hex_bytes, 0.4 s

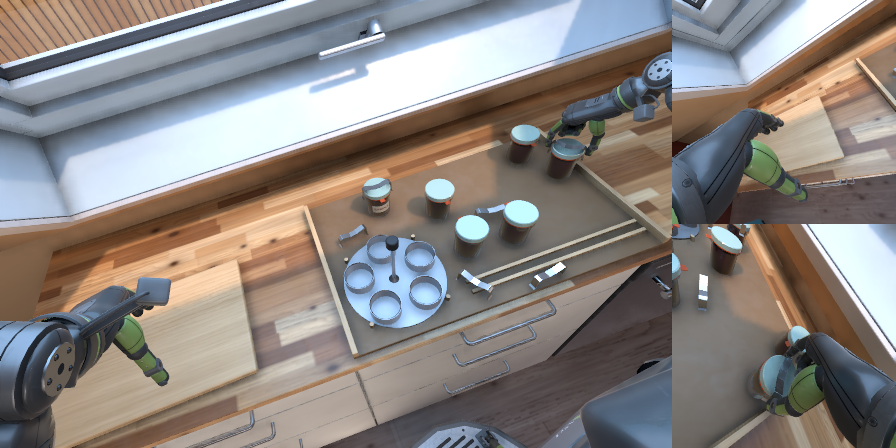R 477 619 673, 0 100 0, -84 0 54, 47, tips 14 4 124, 15 89 125, 7 44 64, -10 41 58, -21 41 52. L -319 415 171, 0 100 0, 53 0 -85, 96, tips 15 12 123, 21 -106 124, 4 -106 125, -13 -107 122, -28 -104 102. Base. Camera 720, -12 77 63, 99 16 0

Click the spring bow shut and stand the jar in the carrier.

7F17FE74C803809800A8880080080080080080080080080080080080080080080080B8027FC7FA7F9800000800800800800800800800800800800800800800800800800800800
